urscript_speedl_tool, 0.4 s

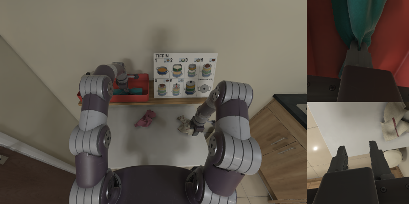R 277 722 375, 1 100 0, 0 0 100, 40. L -193 556 616, -1 96 28, -1 -28 96, 3. Base. Head 0 48. Camera 956, 0 74 67, 100 0 0

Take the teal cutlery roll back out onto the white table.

speedl(in_tool([0.000, 0.000, 0.000, 0.00, 0.00, 0.00]), a=5) # right
rq_move(147) # right
speedl(in_tool([0.002, 0.035, -0.038, -0.18, 0.00, 0.00]), a=5) # left
rq_move(255) # left
set_base([0.000, 0.000, 0.000])
set_head([0.00, 0.00])
